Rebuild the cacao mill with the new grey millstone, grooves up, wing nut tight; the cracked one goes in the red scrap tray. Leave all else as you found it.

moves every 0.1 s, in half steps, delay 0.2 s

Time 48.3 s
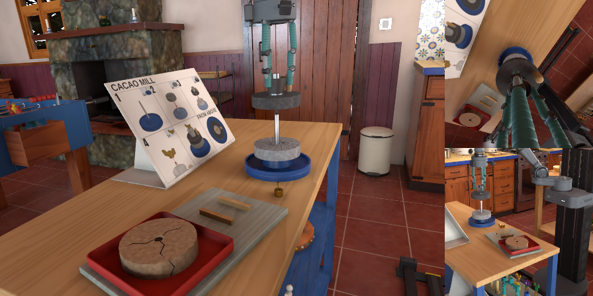C518 R527521452500600500566500575054e570447411

R500494500
hold
R502500499
R501510498
R501520498
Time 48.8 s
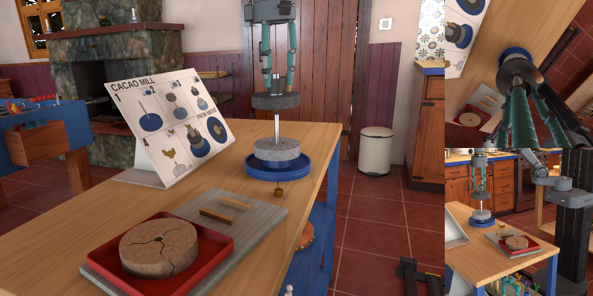C518 R527522452500600500566500575054e570447411

R501526498
R502532499
R501538498
R500548500502500499500
R500558500
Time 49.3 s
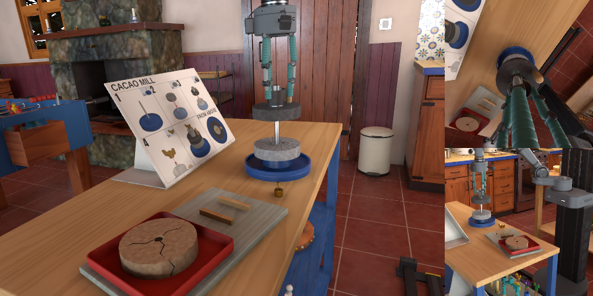C518 R528530452500600500566500575054e570447412

R500558500
R500548500
R500534500e499518511
R498520501e500514508
R498508501
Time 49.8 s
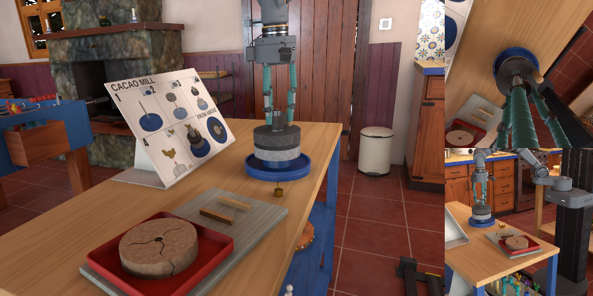C518 R528546452500600500566500575054e568451414

hold
hold
R500502500500500500514
R498500501
hold
